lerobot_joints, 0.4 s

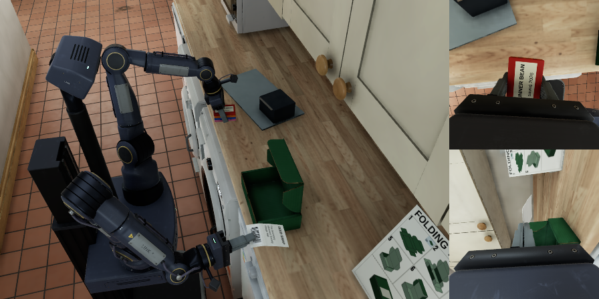R joints 34 -8 -10 140 -72 -62 115, 408 -308 185, 97 26 0, 0 0 -100, 0. L joints -36 -2 -41 105 -20 59 -6, 416 317 133, 28 -3 -96, -9 -100 0, 57. Torso joints 472. Base. Camera 293 -949 1164, 6 72 -69, 99 -13 -5
{"right_j1.pos": 33.7, "right_j2.pos": -7.9, "right_j3.pos": -10.1, "right_j4.pos": 140.2, "right_j5.pos": -71.8, "right_j6.pos": -62.4, "right_j7.pos": 114.8, "right_grip.pos": 0, "left_j1.pos": -35.6, "left_j2.pos": -1.8, "left_j3.pos": -41.2, "left_j4.pos": 105.4, "left_j5.pos": -20.1, "left_j6.pos": 58.7, "left_j7.pos": -5.7, "left_grip.pos": 52, "t1.pos": 471.9, "forward.pos": 0.0, "left.pos": 0.0, "turn_left.pos": 0.0}

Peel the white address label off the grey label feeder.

{"right_j1.pos": 33.7, "right_j2.pos": -7.9, "right_j3.pos": -10.1, "right_j4.pos": 140.2, "right_j5.pos": -71.8, "right_j6.pos": -62.4, "right_j7.pos": 114.8, "right_grip.pos": 0, "left_j1.pos": -35.6, "left_j2.pos": -1.8, "left_j3.pos": -41.2, "left_j4.pos": 105.4, "left_j5.pos": -20.1, "left_j6.pos": 58.8, "left_j7.pos": -5.7, "left_grip.pos": 47, "t1.pos": 471.9, "forward.pos": 1.0, "left.pos": -5.7, "turn_left.pos": 0.3}
